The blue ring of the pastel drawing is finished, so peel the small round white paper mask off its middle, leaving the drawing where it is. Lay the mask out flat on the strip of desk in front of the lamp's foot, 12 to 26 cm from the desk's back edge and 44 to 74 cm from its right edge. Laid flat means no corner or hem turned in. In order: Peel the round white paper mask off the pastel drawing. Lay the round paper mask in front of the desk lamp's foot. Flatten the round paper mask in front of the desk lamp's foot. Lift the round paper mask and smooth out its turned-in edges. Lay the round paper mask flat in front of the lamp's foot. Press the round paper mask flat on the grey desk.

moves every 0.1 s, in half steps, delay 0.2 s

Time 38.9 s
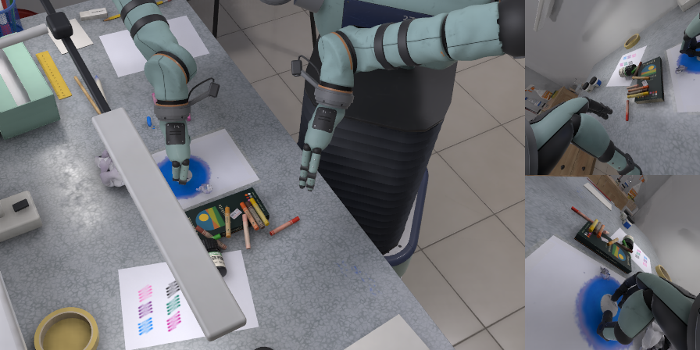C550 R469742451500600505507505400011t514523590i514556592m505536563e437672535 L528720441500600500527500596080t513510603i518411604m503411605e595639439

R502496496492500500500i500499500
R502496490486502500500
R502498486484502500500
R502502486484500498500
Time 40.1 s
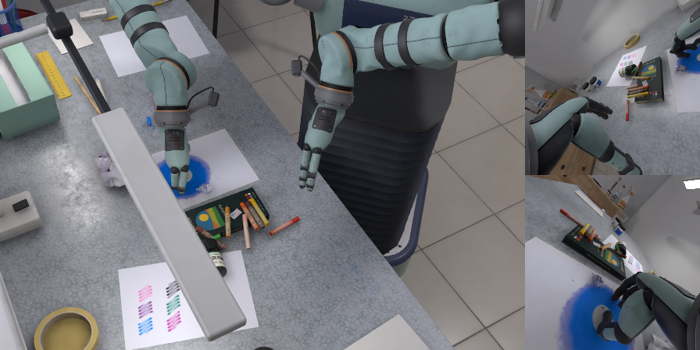C550 R470742444501600492507492401011t514523590i514556592m505536563e436677535 L528720441500600500527500596080t513510603i518411604m503411605e595639439

R504498496t500500501
R502498496
R502498496
R502500494t500501500
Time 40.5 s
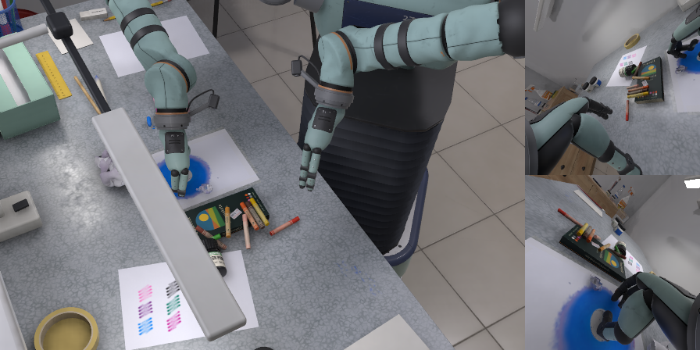C550 R470742443501600492507492401011t514523591i514556592m505536563e436679534 L528720441500600500527500596080t513510603i518411604m503411605e595639439

R502500494
R502498494
R502496494
R502494498504500500500
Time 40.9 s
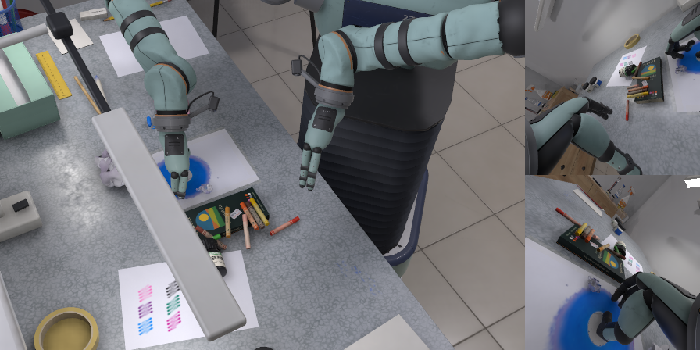C550 R470742442501600492507492401011t514523591i514556592m505536563e436681533 L528720441500600500527500596080t513510603i518411604m503411605e595639439

R502490504508500500500
R502486510510500502500
R502488520510500502500
R502494526512500500500
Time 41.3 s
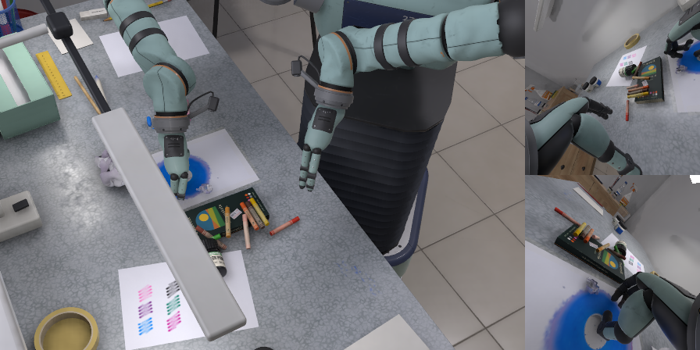C550 R470741442500600497507497400010t514523591i514556592m505536563e436680531 L528720441500600500527500596080t513510603i518411604m503411605e595639439

R500500526512500500500
R500504522508500502500
R502504516
R502502508
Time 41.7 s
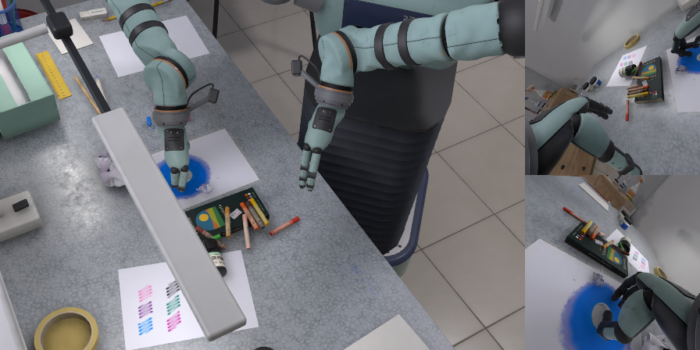C550 R469741447500600505507505400010t514523591i514556592m505536563e437676533 L528720441500600500527500596080t513510603i518411604m503411605e595639439

R502498504
R502498504
hold
hold
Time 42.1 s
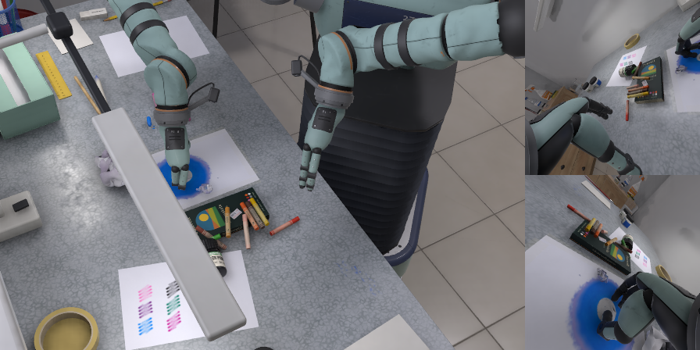C550 R469742449500600505507505400010t514523591i514556592m505536563e437676533 L528720441500600500527500596080t513510603i518411604m503411605e595639439

hold
R504498504
R506498506500498500500
R506498506
R506498506
R504496506
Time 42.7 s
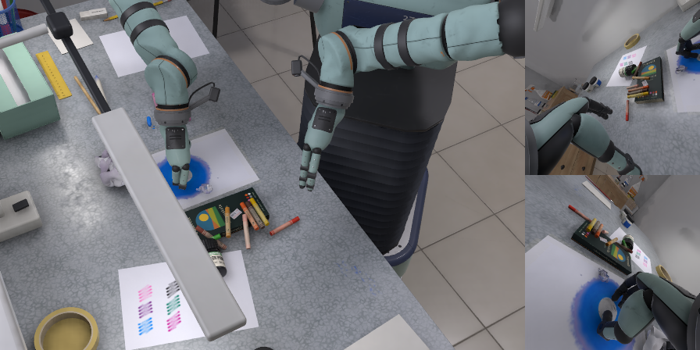C550 R470742449500600505507505400010t514523591i514556592m505536563e437675534 L528720441500600500527500596080t513510603i518411604m503411605e595639439

R502496506
R502494506
R502494506
R500494506
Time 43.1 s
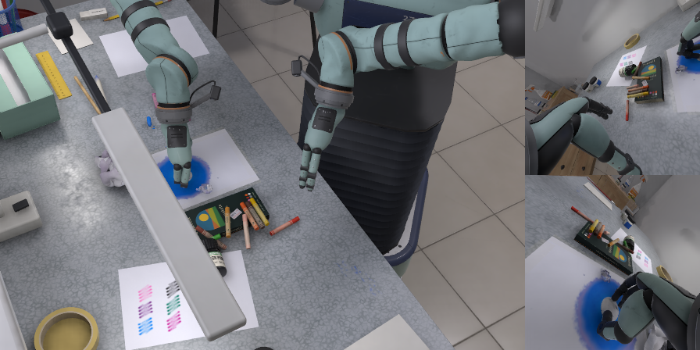C550 R470742450500600505507505400010t514523591i514556592m505536563e437674534 L528720441500600500527500596080t513510603i518411604m503411605e595639439

R500494506
R502494502
R502496498
R502498494
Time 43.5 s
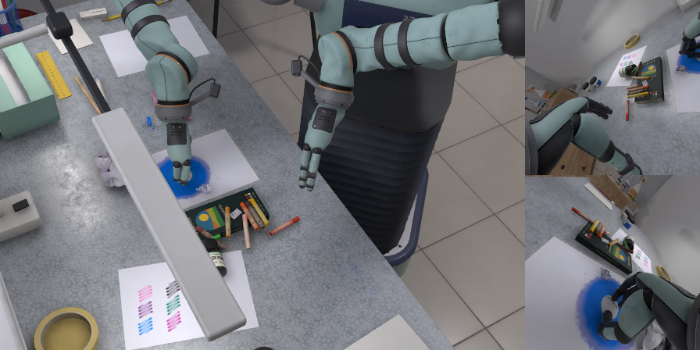C550 R470742451500600505507505400010t514523591i514556592m505536563e437673535 L528720441500600500527500596080t513510603i518411604m503411605e595639439

R504498494
R502498496
R502500498
hold
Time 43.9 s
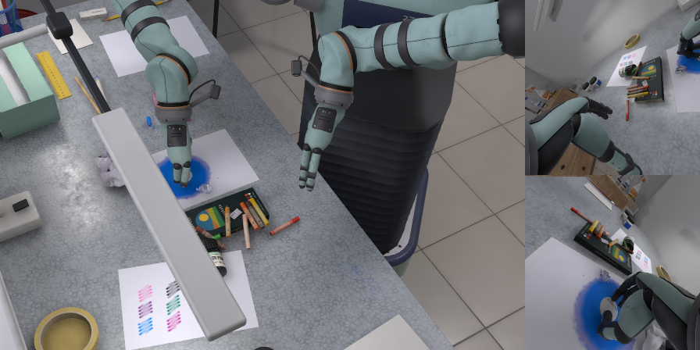C550 R470742449500600505507505400010t514523591i514556592m505536563e437675534 L528720441500600500527500596080t513510603i518411604m503411605e595639439

R502498502
hold
hold
R502498506
R504498508498502500500
